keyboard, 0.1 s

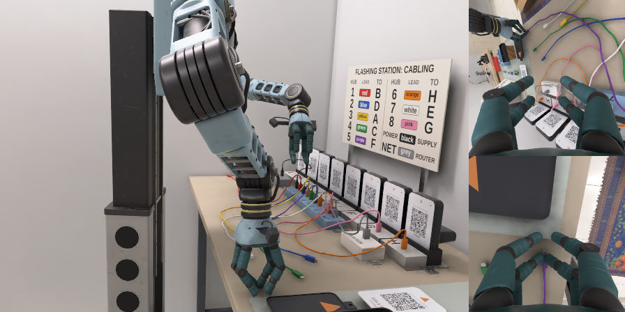R 59 385 715, 6 98 -17, -95 0 -31, 12, tips 19 -14 131, 19 14 131, -19 3 126, -19 -12 131. L 199 191 1112, -2 71 -71, 1 71 71, 38, tips 19 27 131, 19 -27 131, -19 -27 131, -19 27 131. Base. Camera 407, 1 18 98, 100 -3 0

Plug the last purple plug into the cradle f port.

-
